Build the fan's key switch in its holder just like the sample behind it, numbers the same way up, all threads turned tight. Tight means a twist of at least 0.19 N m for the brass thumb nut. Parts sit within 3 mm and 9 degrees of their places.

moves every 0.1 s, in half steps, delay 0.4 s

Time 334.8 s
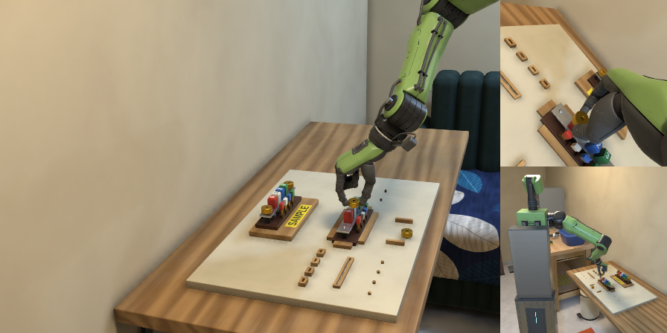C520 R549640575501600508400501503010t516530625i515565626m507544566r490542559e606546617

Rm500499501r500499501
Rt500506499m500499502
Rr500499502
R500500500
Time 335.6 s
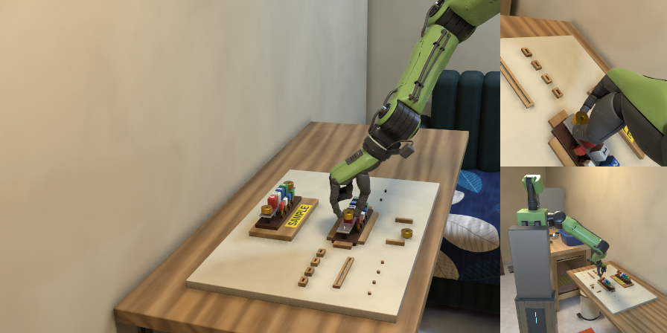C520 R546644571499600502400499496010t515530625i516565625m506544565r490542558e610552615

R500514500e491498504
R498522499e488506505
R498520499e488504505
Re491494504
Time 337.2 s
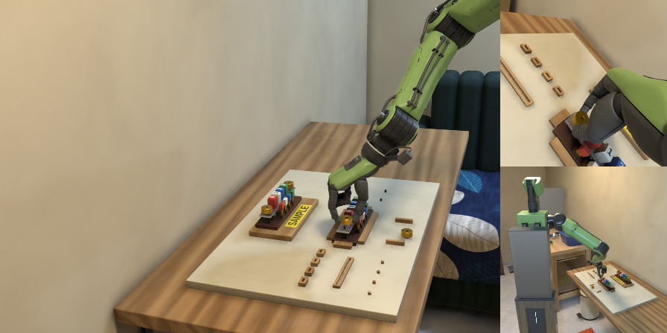C520 R545648572499600502400499497010t515530625i516565625m506544566r490542559e609555615

R497506501
R497506501
hold
R498504499
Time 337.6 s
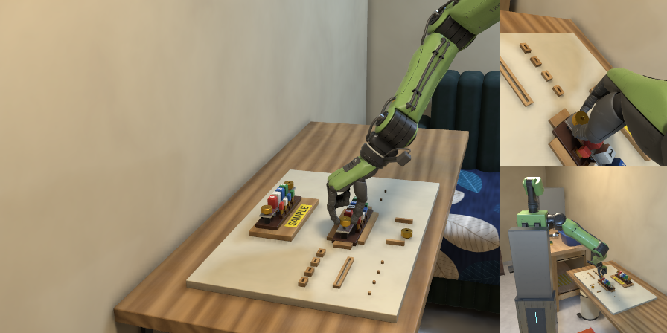C520 R544649572498600502400498497010t515530625i516565625m506544566r490542559e610556615

hold
R501504498
hold
R501504498
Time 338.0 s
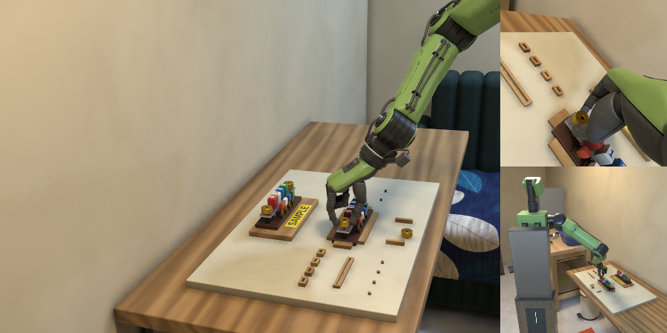C520 R544649572498600502400498497009t516531624i515565626m506544566r490542559e610557614

hold
hold
R501502498t500505499
hold
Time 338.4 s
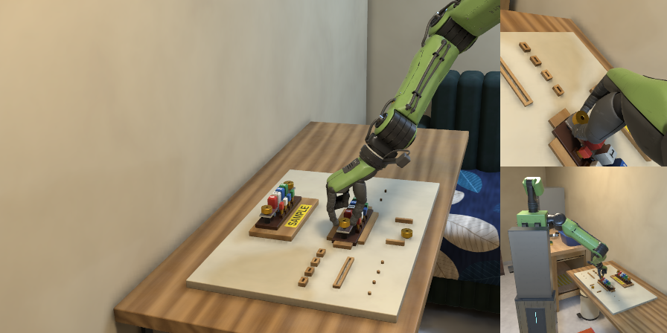C520 R544649572498600502400498497009t516531624i515565626m506544566r490542559e610558614

hold
hold
hold
hold
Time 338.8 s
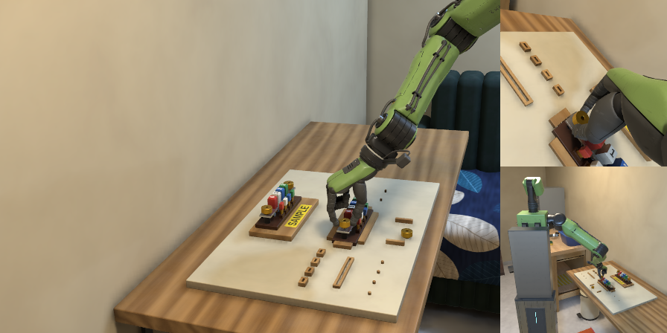C520 R544650572498600502400498497009t516530624i515565626m506544566r490542559e611558614

hold
hold
hold
hold
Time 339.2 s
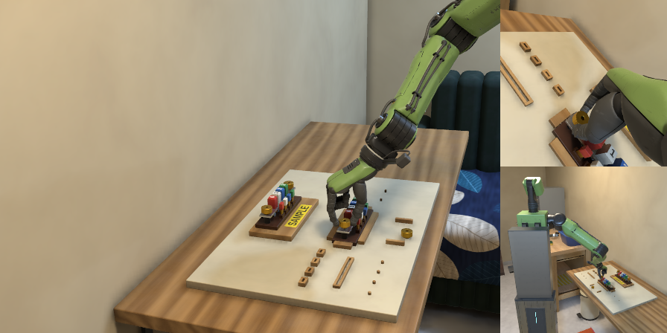C520 R544650572498600502400498497009t516530624i515565626m507544566r490542559e611558614

hold
R500502500500532500500t499506499i501492498
R498504499500564500500
R499504497502576501500t500507498
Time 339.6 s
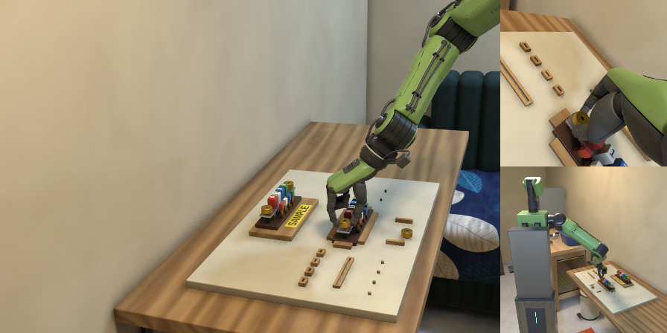C520 R544650572498600502400498497009t516530624i515565626m507544566r490542559e611558614

R501504498502576501500t501508498m500500499r500500499
R501504498502576501500t502510498i501492498m500501499
R501504498502576501500t502511497i501490497m500501498r500501498
R501504498500574504500t503513497i502489497m500501498
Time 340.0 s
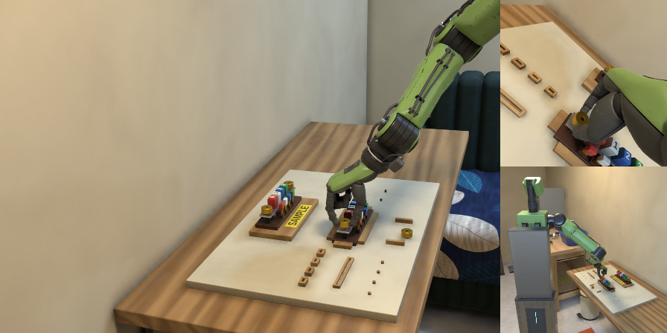C520 R544650572499600502404498526010t514529625i515564625m507544566r490542559e612563611

R502504497498574508500t503515496i502488497r500501498
R504504497496574516500t503516496i502487496m500500499
R504504497494568519500t502516495i502486495m500500499
R502504497498542512500
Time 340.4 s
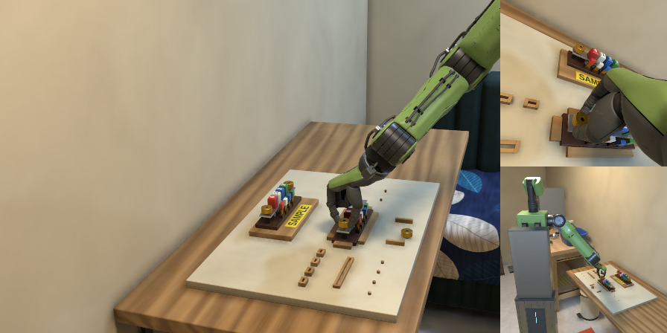C520 R544650572499600503433497574010t514530625i515564625m507545565r490542557e613576600

R501504498500514504500
Ri502486496
hold
hold
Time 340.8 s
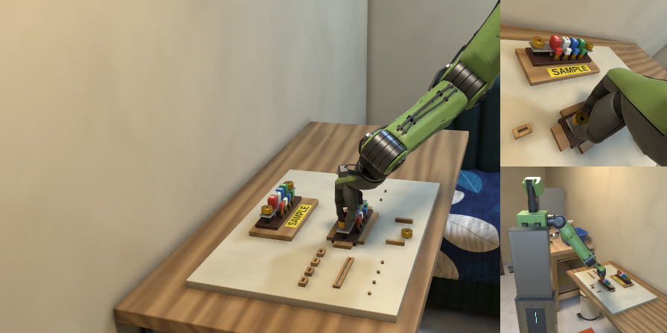C520 R544650572489599502478496597009t515530625i515564625m507545563r490543556e611583591

hold
hold
hold
hold
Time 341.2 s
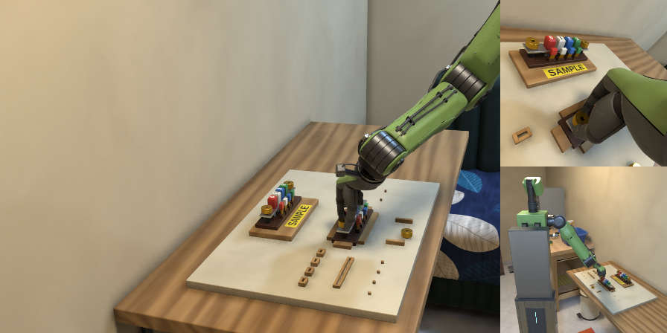C520 R544650572489599502480496598009t515530625i515564625m507545563r490543556e611583590

hold
Rt503515496
hold
Rt503512497i502489497
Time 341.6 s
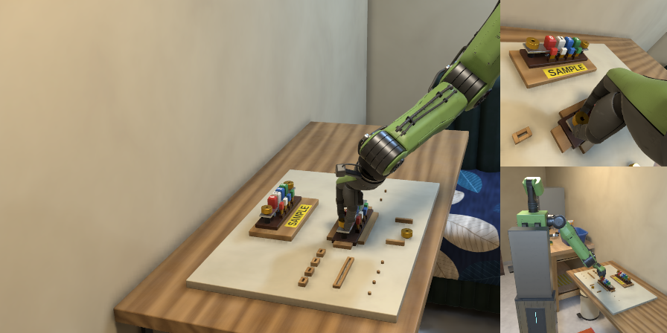C520 R544650572489599502480496598009t515530625i515564625m507545563r490543556e611583590

Rt501505499i501496499
R500504496501494498500t499500500i500501500
R497504496504460489500t499498500i499502500
R495504497507420479500t500497500i500503500
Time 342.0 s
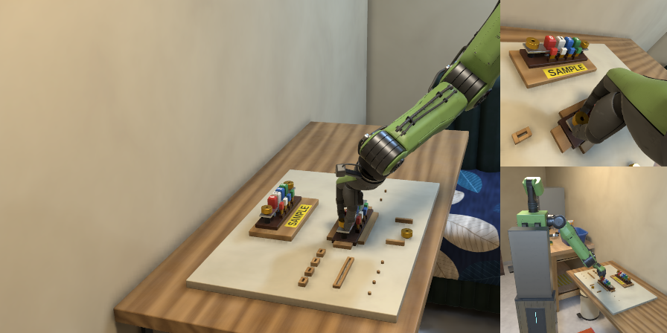C520 R544650572489599502480496598009t515530625i515564625m507545563r490543556e611583590

R497504498507396483500t500496500i500504500
R502506497505390491500t500495499m500500502r500498504
R505506496500388496500m500498507r500499505
R505506496498388499500t500499499m500498508r500499506
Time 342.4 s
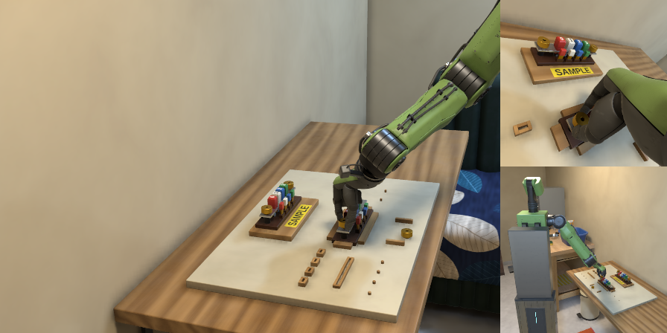C520 R544649572494600502460496592012t515528625i515565625m507545563r490543556e611582592

R503508495496388500500m500499507r500499506
R503508495497388501500t500501500m500500502
R505506496513392505500m500500502r500499503
R505504496527400513500m500500502
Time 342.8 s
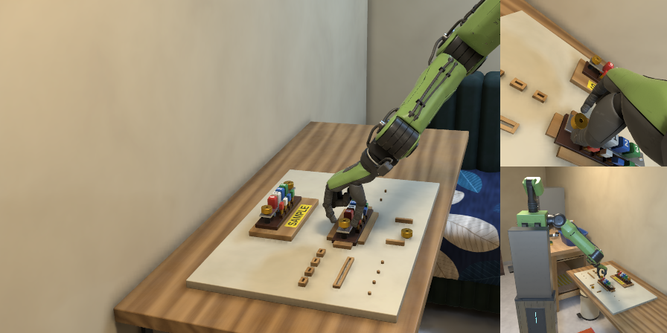C520 R544649572499600503406497534019t515523624i515569625m507543567r490542560e613569607

R501504494520436513500r500500501
R497504496508474507500m500501502
hold
hold
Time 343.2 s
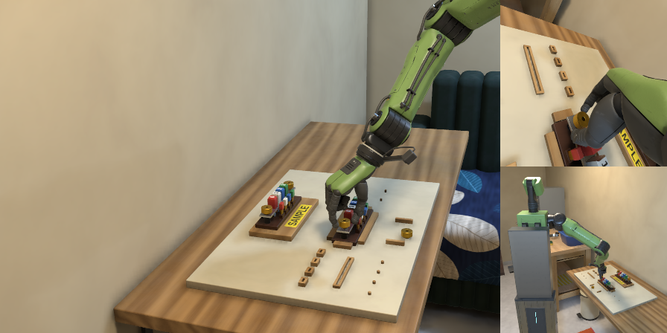C520 R544650572493600507411497455018t515523624i515569625m507543572r490540565e608553616

R497506498500502500500
hold
Rt500504500i500495500
R496506500
Rt500504500i500495500
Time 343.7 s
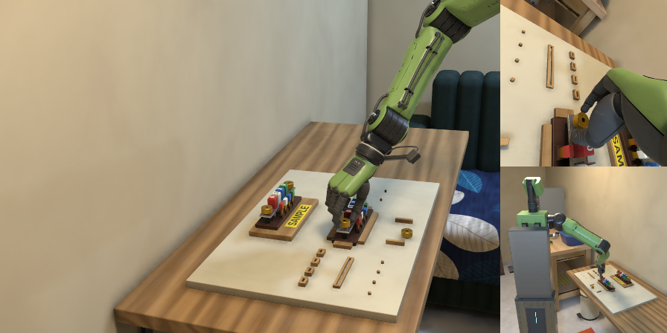C520 R544649572487598511422496438018t515524624i515569625m507544574r490540566e608552616

Rt500504500i500499500
hold
Rt500501500
R497506498495516497500t500503499i501493498
R495506502482548488500t501508498i502487497m500500497r500500497
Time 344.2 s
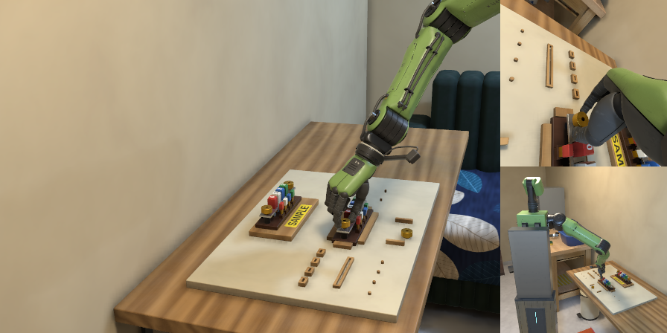C520 R544649572487598511422496438013t515527624i515566626m507544574r490540566e608552616

R493504501476576486500t501513496i502484495
R495504502483588490500m500500497r500500497
R497504501492592498500m500500497r500500497
R498504499500594500500t502513496i502487496m500500497
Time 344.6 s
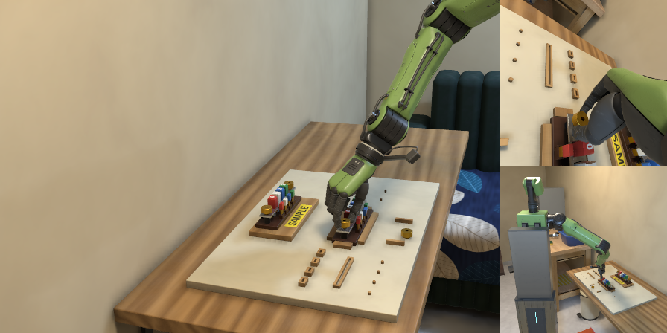C520 R544649572488599510419496442011t515529624i515566626m507544574r490540566e608552616

R500504500502592501500m500500497r500500497
R500504500502592501500m500500497r500501497
R500504500502592501500
R501504498501594503500m500500497r500501497
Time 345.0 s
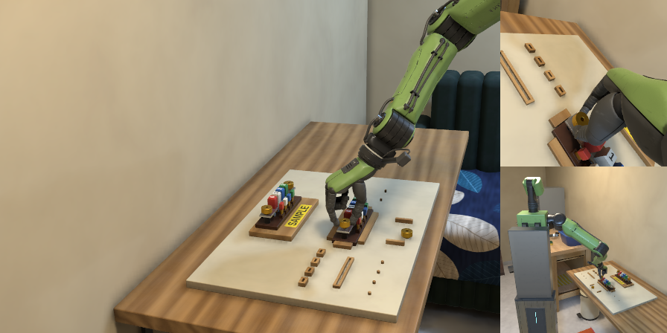C520 R544650572498600501400498499009t515529624i515562625m507544570r490540562e611558614

R503504499498592508500
R504504497495590518500t504514496m500500497r500501498
R504504497494572519500
R504504497499538511500
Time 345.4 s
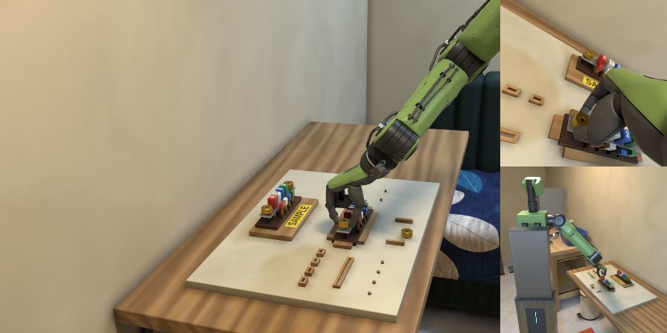C520 R544650572498600502423497563009t514529624i516562625m507544567r490541558e614574603

R501504498501510503500m499501499r500501500
hold
hold
hold
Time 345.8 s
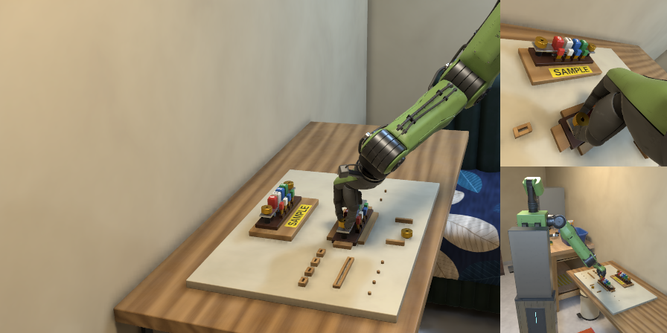C520 R544650572490599502476496597009t514530623i515562625m507544563r490542556e611583591

hold
Rt502510498i501491498
R499504497501490498500t501504499i501497499
R497504496504454489500t500499500i500501500
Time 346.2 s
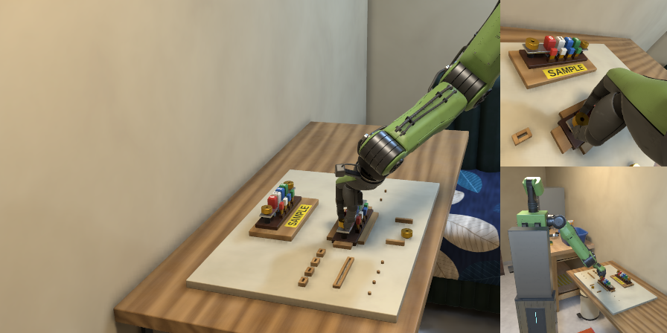C520 R544650572489599502480496598009t515529624i516562625m506545562r490543556e611583590

R496504495507418479500t500498500i500502500
R497506496507396483500t500497500i500503500
R501508498505390491500i500503500
R504506497501388498500
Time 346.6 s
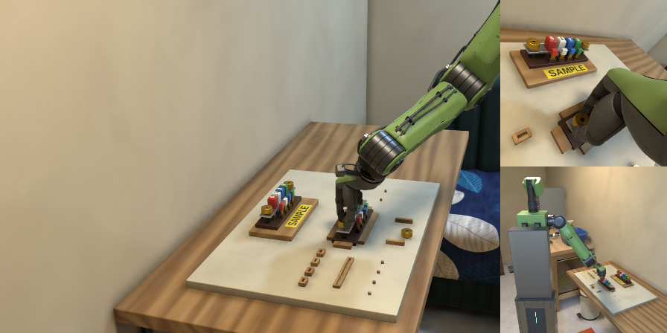C520 R544650572489599502477496597010t515529624i515563625m506545562r490543556e611583590

R505506496498388499500
R505508496497388498500t499500499
R504508497500388500500
R503506495515390506500t500501500i500502500m500499504r500498504
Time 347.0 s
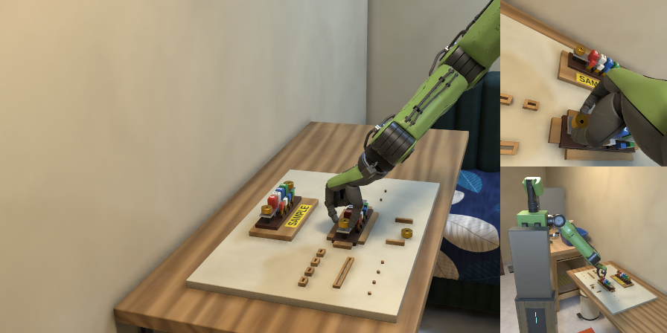C520 R543649572499600504420497560016t515524624i516566625m506545562r490543556e613573603

R503504495526402515500t500500501m500499506r500499505
R501504494521440512500m500500506r500499505
R499504497509478505500m500500503r500499505
Rm500500502r500499505
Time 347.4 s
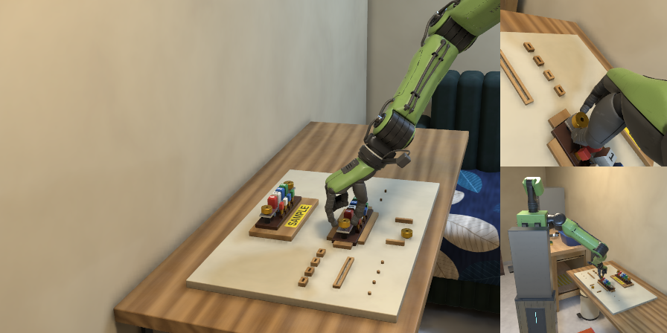C520 R544650572497600502402498481016t515524623i515567625m506545562r490543556e609556615

Rm500500502r500499504
Rm500500502
Rm500500502
Rm500500502
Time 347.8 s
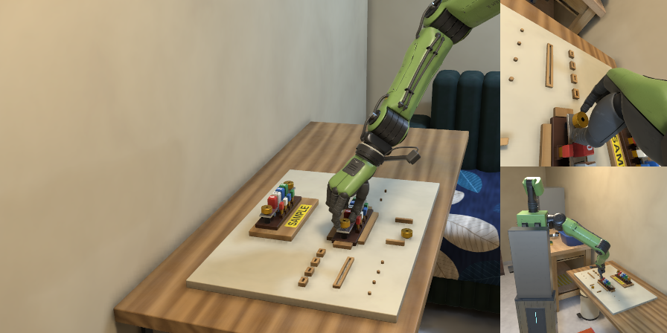C520 R544649572486598512422497438017t515524624i516569625m506544569r490541562e608552616

R495506497m500500502
Rm500500502
Rm500500502
R497506496500500500500m500500502
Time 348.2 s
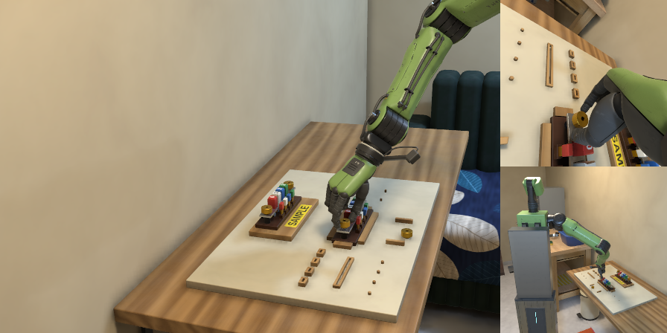C520 R544649572486598512422497438017t515524624i516569625m506544571r490540566e608552616

hold
Rt500505500i499495500
hold
Rt500505500i500495500
Rt500505500i500494500
R497506498t501503499i501495499
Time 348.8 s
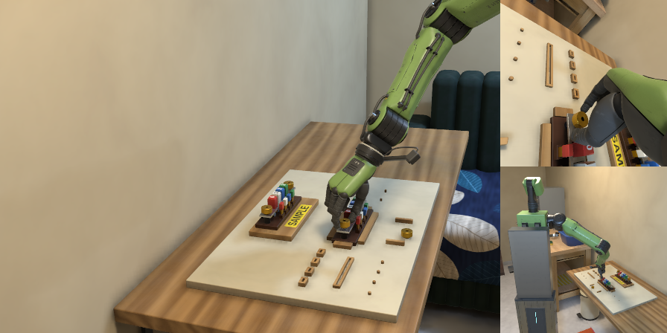C520 R544650572486598512422496438017t515524624i516569625m506543574r490540566e608552616

Rt501508497i501491497m500500498r500500498
Rt502514496i503486495m500500497r500500497
Rm500500497
Ri502486496m500500497r500500497
Rm500500497r500500497
R497506498491518495500m500500497
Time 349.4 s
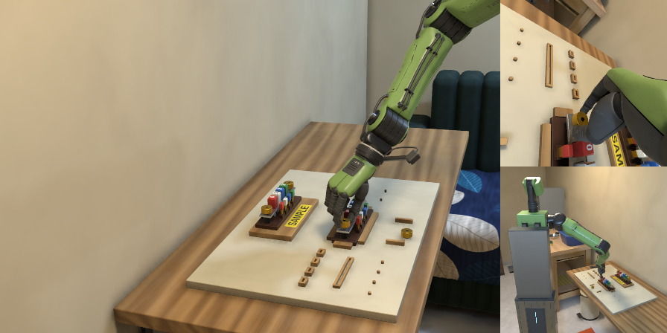C520 R544650572486598512422496438010t515529624i515565626m506543574r490540566e608552616

R494506499477552487500m500500497r500501497
R493504501476578486500
R494504499484588491500m500500497r500501497
R497506498493592496500
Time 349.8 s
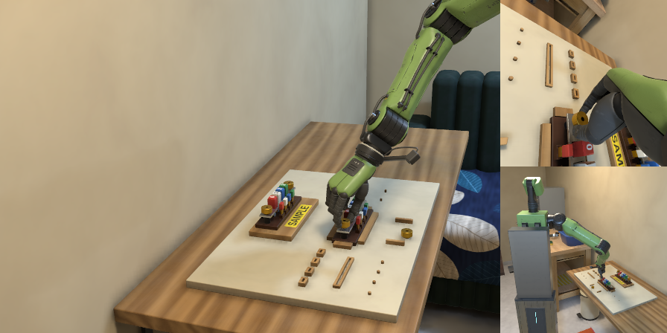C520 R544650572486598512422496438009t515530624i516564625m506544570r490541562e608552616

R497504496500592500500t502514496i502487496m500500497r500501498
R497504496503594499500
R497506496503594499500
R497506496502592501500t503514496m500501499r500501499
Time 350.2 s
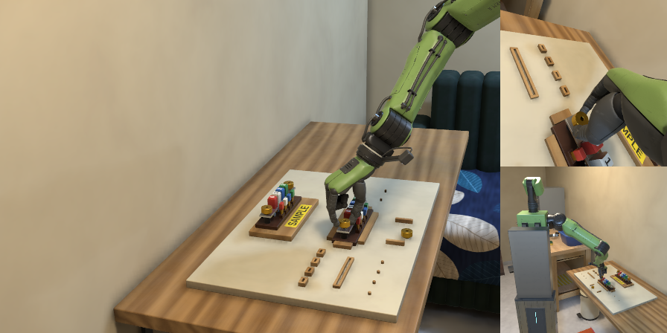C520 R544650572497600501401498484009t515529624i515563625m506544567r490542558e609556615

R499504497500592504500
R499504497496592511500
R502506497494590519500
R502506497495570518500
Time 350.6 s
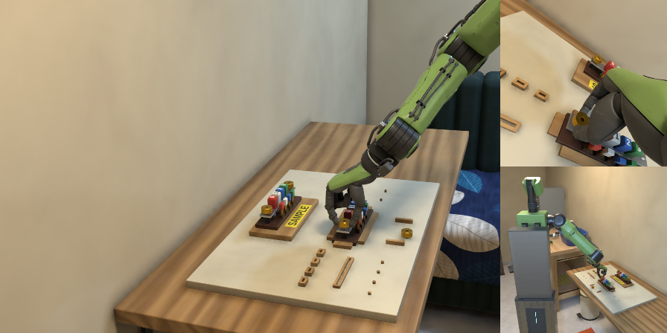C520 R544650572499600503414498551009t514529624i515563625m506544564r490542556e614571605

R500504496499534511500
R497504496
R497506496500500500500
hold
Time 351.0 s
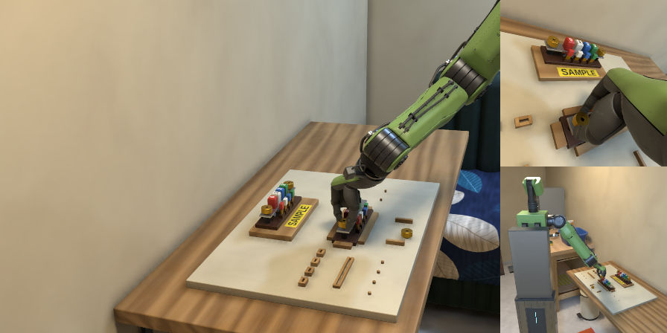C520 R544650572493600501465496594010t514529624i515563625m507545563r490543556e611582592

Rt502507498i501493498
R497504496500498500500t500499500i500499500
R497504496502474492500t500498500i500501500
R497504496505434482500t500498500i500503500
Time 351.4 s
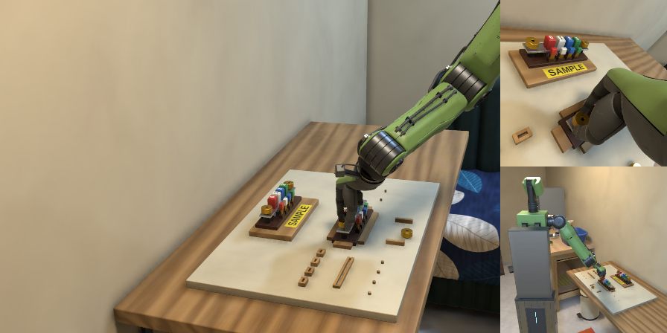C520 R544650572489599502480496598009t514530624i515564625m507545563r490543556e611583590

R497506498508404482500t500497500i500504500
R499508497507392488500t500497500
R502508497503388495500
R504506497498388499500t500499500
R504506497497388501500
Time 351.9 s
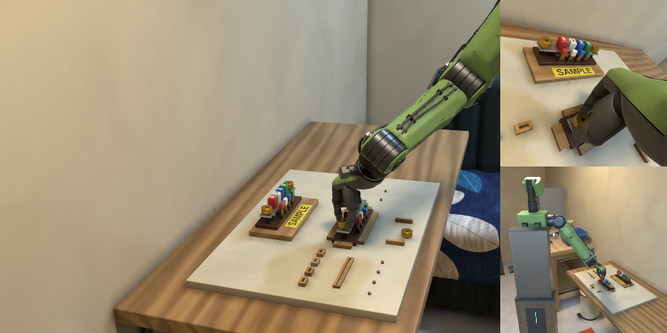C520 R544650572495600502458496591013t514527624i515565625m507545563r490543556e611581593

R504506497497388501500m500499503r500499503
R504506497507390504500i500501500m500499506r500499505
R503504495524394511500t501500500m500499507r500497506
R503504495526420515500m500500506r500498506
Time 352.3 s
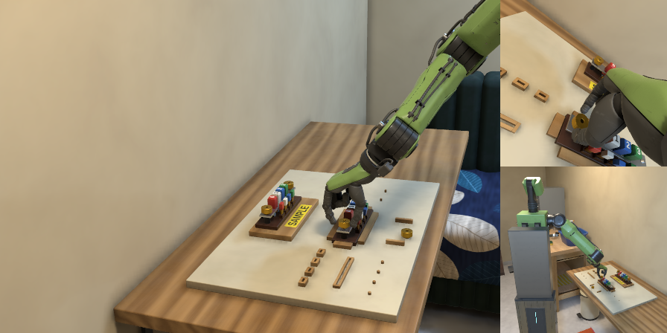C520 R543650572498600503405498532017t514524624i515568626m507545563r490543556e613566609

R499504497513460510500m500500505r500499505
Rm500500502
R497506498500500500500m500500502r500500502
Rm500500502
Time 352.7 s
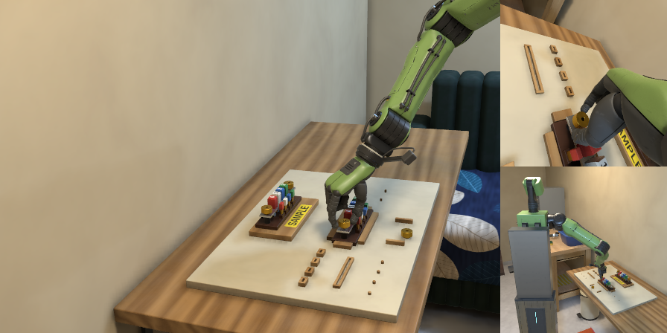C520 R544650572492599507412496453017t514524624i515569626m507543568r490542560e608553616

R497506498
Rt500505500i500494500
hold
Ri500494500
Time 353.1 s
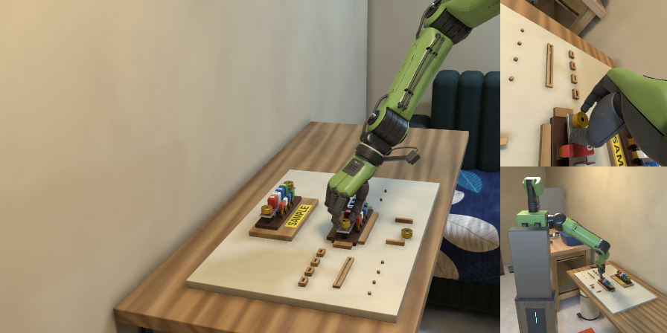C520 R544650572486598511422496438017t515524624i515570626m507543573r490540565e608552616

Rt500504500i500494500
Rt500502500i500496499
Rt500507498i501491497m500500498r500500498
Rt501513496i502486495m500500497r500500497
Rt501514496
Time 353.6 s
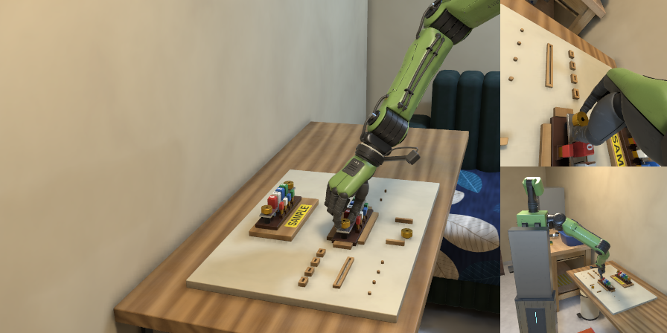C520 R544650572486598511422496438011t515528624i515565626m507543574r490540566e608553616

Rt501514496i503485495m500500497r500500497
Rm500500497r500500497
R497504498493518496500m500500497
R496504500480552487500m500500497r500501497
R495504502476578486500
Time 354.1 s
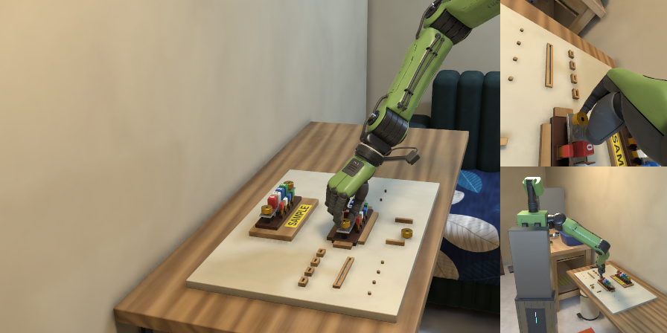C520 R544650572486598511422496438009t515530624i515563625m507543572r490540563e608553616

R496504500484588491500m500500497r500501497
R498504499493592496500
R498504499500592500500t504514496i501486496m500500497r500501498
R499504497502592501500
